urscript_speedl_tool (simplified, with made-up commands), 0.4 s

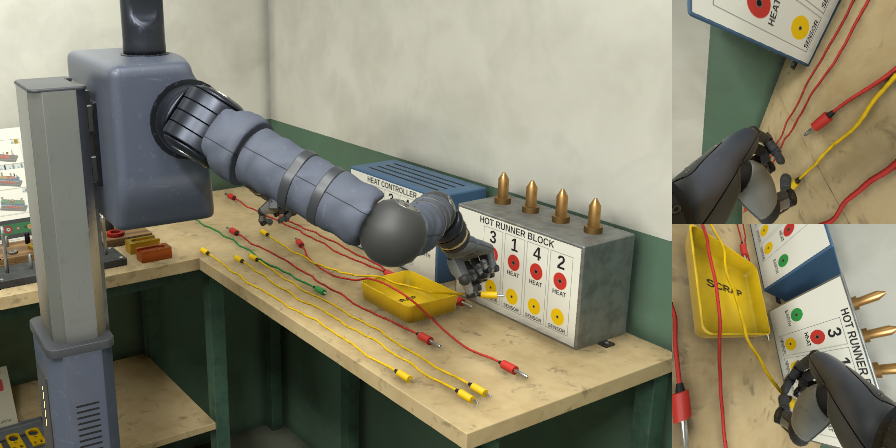R 261 616 1542, 35 92 -16, 36 3 93, 0, tips 17 38 106, 19 52 108, 7 44 69, -10 41 61, -21 40 55. L -159 650 2134, -28 86 43, -84 0 -55, 6, tips 18 -32 106, 18 -62 108, 6 -43 74, -10 -40 66, -21 -39 60. Base. Camera 1542, 0 29 96, 100 0 0

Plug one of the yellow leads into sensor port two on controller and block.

right: speedl(in_tool([-0.022, -0.056, 0.044, 0.01, -0.23, 0.13]), a=5)
right: rq_move(255)
right: set_thumb([0.003, 0.006, -0.003])
right: set_index([0.000, -0.005, -0.002])
right: set_middle([0.000, 0.003, -0.007])
right: set_ring([0.000, 0.003, -0.005])
right: set_little([0.000, 0.000, -0.003])
left: speedl(in_tool([0.000, 0.000, 0.000, 0.00, 0.00, 0.00]), a=5)
left: rq_move(239)
left: set_thumb([0.000, 0.000, 0.000])
left: set_index([0.000, 0.000, 0.000])
left: set_middle([0.000, 0.000, 0.000])
left: set_ring([0.000, 0.000, 0.000])
left: set_little([0.000, 0.000, 0.000])
set_base([0.000, 0.000, 0.000])
